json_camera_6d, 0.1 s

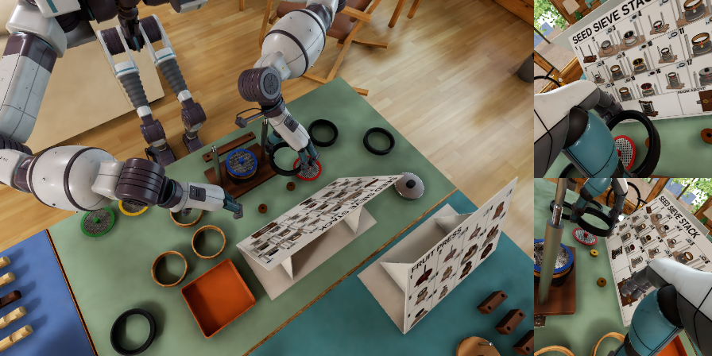R -156 91 842, -6 46 89, 100 -1 7, 117, tips 22 -9 153, 34 125 155, 9 130 155. L 63 -65 929, -5 45 89, -89 -43 16, 104, tips 22 3 153, 34 -122 155, 9 -119 154. Base. Camera 937, 5 -46 -89
{"right": {"position": [-0.156, 0.091, 0.842], "rotation": [-0.038, -0.890, 0.455, 0.998, -0.007, 0.069], "gripper": 0.117, "thumb": [0.022, -0.009, 0.153], "index": [0.034, 0.125, 0.155], "middle": [0.009, 0.130, 0.155]}, "left": {"position": [0.063, -0.065, 0.929], "rotation": [-0.453, 0.786, -0.421, -0.890, -0.427, 0.160], "gripper": 0.104, "thumb": [0.022, 0.003, 0.153], "index": [0.034, -0.122, 0.155], "middle": [0.009, -0.119, 0.154]}, "base": [0.000, 0.000, 0.000]}

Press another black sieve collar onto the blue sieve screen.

{"right": {"position": [-0.164, 0.137, 0.870], "rotation": [-0.144, -0.884, 0.445, 0.988, -0.102, 0.117], "gripper": 0.118, "thumb": [0.021, -0.009, 0.153], "index": [0.034, 0.126, 0.155], "middle": [0.009, 0.130, 0.154]}, "left": {"position": [0.026, -0.053, 0.922], "rotation": [-0.593, 0.700, -0.398, -0.803, -0.549, 0.232], "gripper": 0.089, "thumb": [0.021, -0.011, 0.155], "index": [0.034, -0.118, 0.156], "middle": [0.009, -0.109, 0.154]}, "base": [0.000, 0.000, 0.000]}
